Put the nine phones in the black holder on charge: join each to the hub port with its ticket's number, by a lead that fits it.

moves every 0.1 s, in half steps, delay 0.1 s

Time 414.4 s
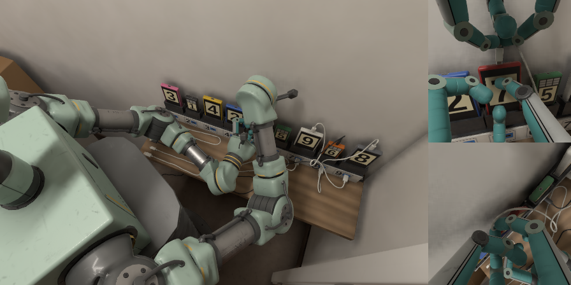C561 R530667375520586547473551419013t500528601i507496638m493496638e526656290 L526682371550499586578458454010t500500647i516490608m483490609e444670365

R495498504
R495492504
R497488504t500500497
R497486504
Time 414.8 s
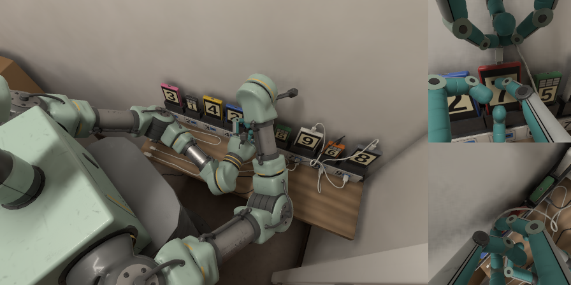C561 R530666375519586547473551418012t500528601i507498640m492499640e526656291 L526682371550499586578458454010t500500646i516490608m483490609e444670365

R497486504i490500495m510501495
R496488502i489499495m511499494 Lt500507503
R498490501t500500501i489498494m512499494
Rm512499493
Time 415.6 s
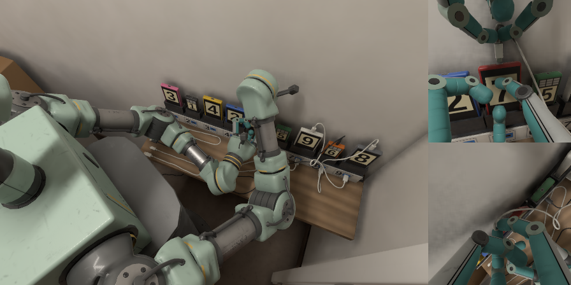C561 R530664375519586547473551418012t500528600i507500640m492501640e527654292 L526682371550499586578458454010t500500647i516490608m483490609e444670365

R496500497
hold
R496500497
hold
hold
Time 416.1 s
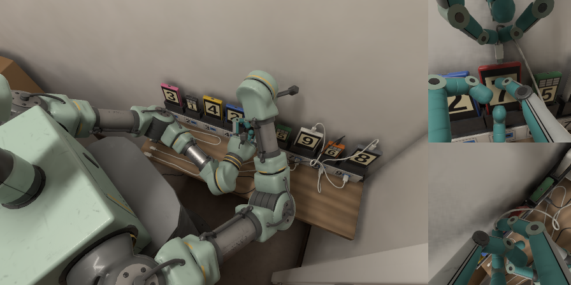C561 R530665375519586547473551418012t500528599i507500640m492501640e527654291 L526682371550499586578458454010t500500647i516490608m483490609e444670365

R496500500
hold
R496502500 Lt500507503
R496504500
R497506499
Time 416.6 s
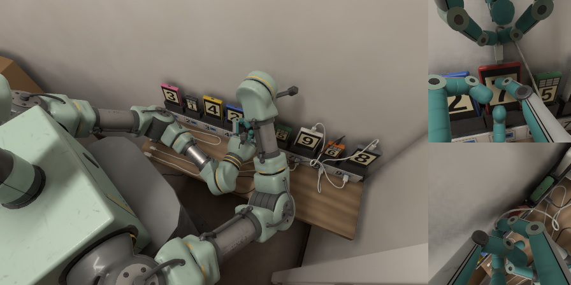C561 R530665375519586547473550418012t500528600i507500640m492501640e527655291 L526682371550499586578458454010t500500647i516490608m483490609e444670365

R497508499 L501496506
R496510497
R496514497
R498516496t500500499
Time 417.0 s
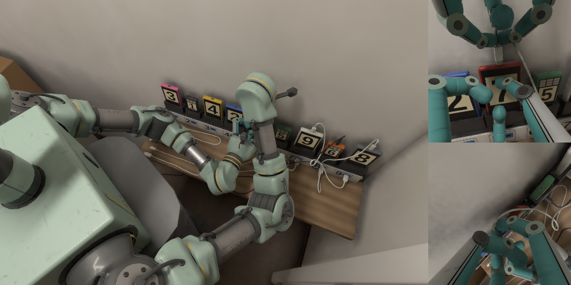C561 R529666375519586547473551418012t500528599i507498639m492498639e526656291 L526682371550500586579458454010t500500647i516490608m483490609e444670365

R498518496i490501496m512502495
Rt500500501m511503496
R497516499i490503497m511504496
Rt500500502i490504498m511505497
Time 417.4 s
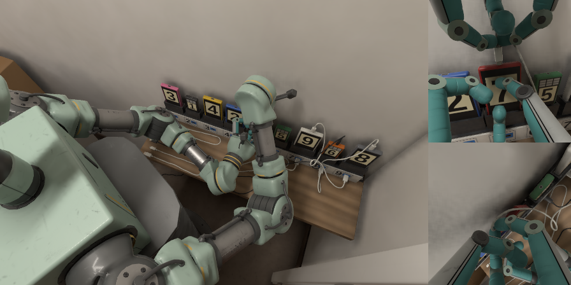C561 R529667374520586548473551419014t500528600i507496638m492496638e526657290 L526682371550500586579458454010t500500647i516490608m483490609e444670365

Rt500500502
Lt500506503
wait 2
R500516500
R498518501 Lt500505503
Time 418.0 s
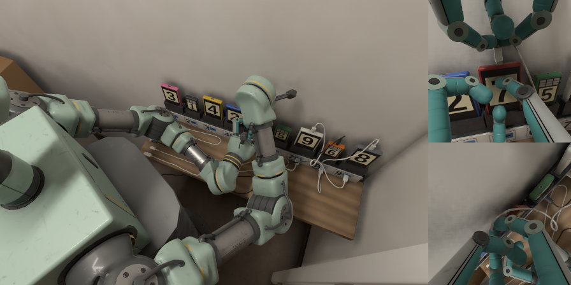C561 R529667374520586548473551419014t500528602i507496638m492496638e526657290 L526682371550500586579458454010t500500647i516490608m483490609e444670365

R497522499
R497526499
R497530499
R497534499e485522496
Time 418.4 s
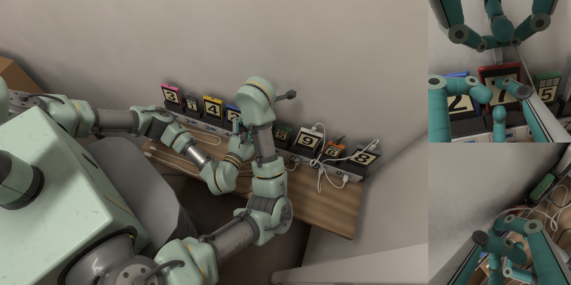C561 R529668374520585548473552419016t500528602i507493637m492493637e526657289 L526682371550500586578458454010t500500647i516490608m483490609e444670365

hold
Rm508507500
R498520501t500500497i492507500m508508500
R499512503
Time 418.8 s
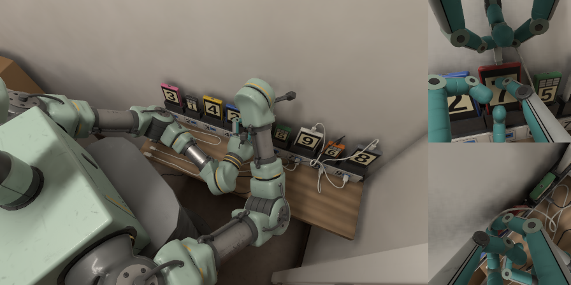C561 R529669374520585548473552419019t500528601i507490636m492490635e525659289 L526682371550500586578458454010t500500647i516490608m483490609e444670365

R500502504 Lt500505503
R500494504 L501498506
R500492504 Lt500505503
R499494503
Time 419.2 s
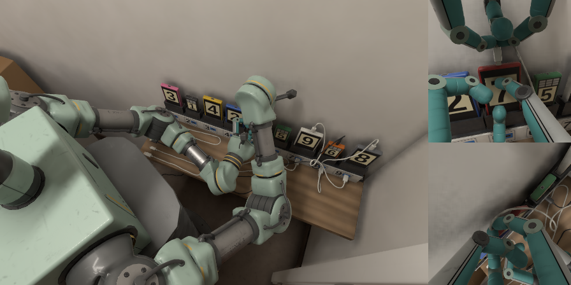C561 R530667375519586547473551418015t500528599i507494638m492494637e525657291 L526682371550499586578458454010t500500647i516490608m483490609e444670365

Rt500500501
Rt500500502m509504497
Rt500500502i491503497
hold
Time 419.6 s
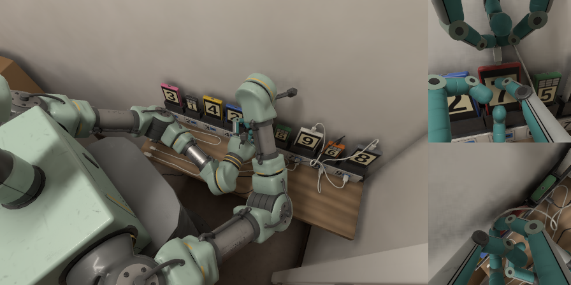C561 R530667375519586547473551418014t500528601i507496639m492496638e526656291 L526682371550499586578458454010t500500647i516490608m483490609e444670365

Rt500500498i491503498m510504497
Ri491504498
R497500499 Lt500506503
R497498499
R497494499
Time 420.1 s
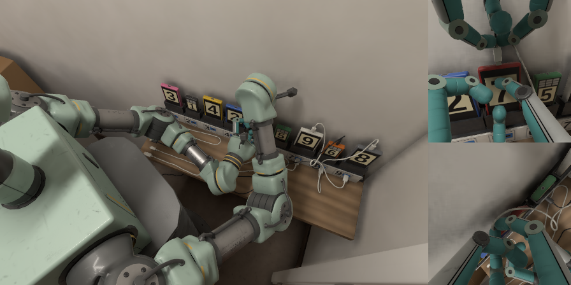C561 R530666375519586547473551418013t500528599i507497639m492497639e526656291 L526682371550499586578458454010t500500647i516490608m483490609e444670365

R499490498
R499486498
R499486498t500500503
R499488498i491502497m510502496
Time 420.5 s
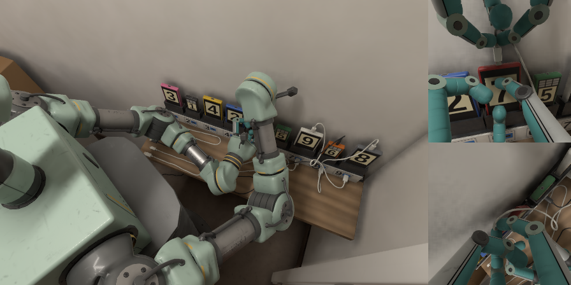C561 R530665375519586547473550418012t500528599i507500641m492500640e527655291 L526682371550499586578458454010t500500647i516490608m483490609e444670365

R497492499i491502497m510502496
Rt500500498i491502497m510502496
Ri490502496m511502495
Rm511502495
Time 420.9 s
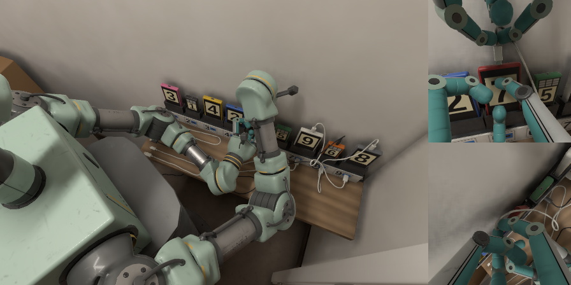C561 R530664375519586547473550418013t500528600i507503642m492502642e527654291 L526682371550499586578458454010t500500647i516490608m483490609e444670365

hold
hold
hold
R499496503
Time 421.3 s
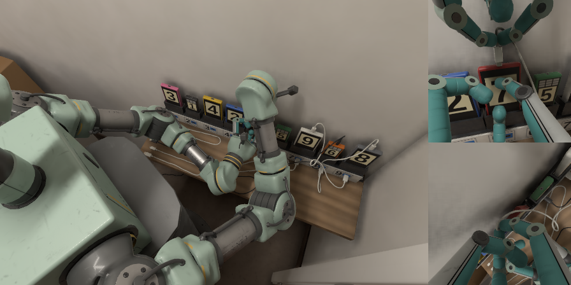C561 R530664375519586547473551418014t500528599i507504643m492504642e527654291 L526682371550499586578458454010t500500647i516490608m483490609e444670365

R500496504
R501496506 Lt500506503
R501498506
hold
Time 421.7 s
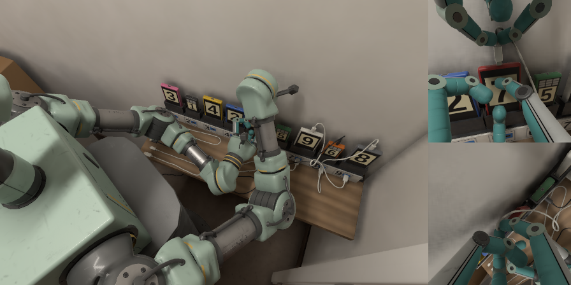C561 R530664376519586547473550418014t500528599i507504643m492504642e527654292 L526682371550499586578458454010t500500647i516490608m483490609e444670365

R499498503
hold
hold
R500496500
Lt500507502
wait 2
